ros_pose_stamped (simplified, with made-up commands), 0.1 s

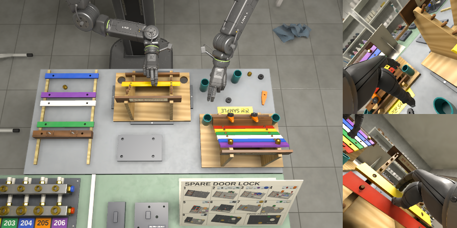R 465 133 124, 70 -1 -71, 71 -1 70, 23, tips 13 21 104, 19 57 106, 6 57 105, -9 36 47, -18 35 43. L 512 371 152, 10 0 -99, -98 20 -10, 81, tips 13 11 103, 20 -89 104, 6 -90 105, -8 -33 56, -18 -33 50. Base. Camera 1010 196 1246, -34 1 -94, 1 100 0
right_pose: {position: {x: 0.4653, y: 0.1334, z: 0.1237}, orientation: {x: 0.658, y: 0.650, z: 0.266, w: 0.272}}
right_gripper: {position: 0.0232}
right_thumb: {thumb_x: 0.0129, thumb_y: 0.0212, thumb_z: 0.1043}
right_index: {index_x: 0.0195, index_y: 0.0568, index_z: 0.1057}
right_middle: {middle_x: 0.0059, middle_y: 0.0572, middle_z: 0.1054}
right_ring: {ring_x: -0.0087, ring_y: 0.0356, ring_z: 0.0473}
right_little: {little_x: -0.0183, little_y: 0.0350, little_z: 0.0431}
left_pose: {position: {x: 0.5123, y: 0.3713, z: 0.1519}, orientation: {x: -0.632, y: 0.773, z: -0.032, w: 0.038}}
left_gripper: {position: 0.0806}
left_thumb: {thumb_x: 0.0127, thumb_y: 0.0106, thumb_z: 0.1032}
left_index: {index_x: 0.0197, index_y: -0.0890, index_z: 0.1043}
left_middle: {middle_x: 0.0055, middle_y: -0.0895, middle_z: 0.1052}
left_ring: {ring_x: -0.0082, ring_y: -0.0334, ring_z: 0.0558}
left_little: {little_x: -0.0181, little_y: -0.0326, little_z: 0.0503}
base: {forward: 0.0000, left: 0.0000, turn_left: 0.000}

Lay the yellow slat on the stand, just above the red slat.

right_pose: {position: {x: 0.4603, y: 0.1337, z: 0.1289}, orientation: {x: 0.658, y: 0.650, z: 0.266, w: 0.272}}
right_gripper: {position: 0.0324}
right_thumb: {thumb_x: 0.0129, thumb_y: 0.0142, thumb_z: 0.1043}
right_index: {index_x: 0.0195, index_y: 0.0623, index_z: 0.1057}
right_middle: {middle_x: 0.0059, middle_y: 0.0627, middle_z: 0.1054}
right_ring: {ring_x: -0.0090, ring_y: 0.0351, ring_z: 0.0470}
right_little: {little_x: -0.0178, little_y: 0.0342, little_z: 0.0437}
left_pose: {position: {x: 0.5125, y: 0.3714, z: 0.1517}, orientation: {x: -0.632, y: 0.773, z: -0.032, w: 0.039}}
left_thumb: {thumb_x: 0.0126, thumb_y: 0.0103, thumb_z: 0.1033}
left_index: {index_x: 0.0197, index_y: -0.0890, index_z: 0.1042}
left_ring: {ring_x: -0.0083, ring_y: -0.0334, ring_z: 0.0556}
left_little: {little_x: -0.0180, little_y: -0.0326, little_z: 0.0503}
base: {forward: 0.0001, left: 0.0000, turn_left: 0.000}
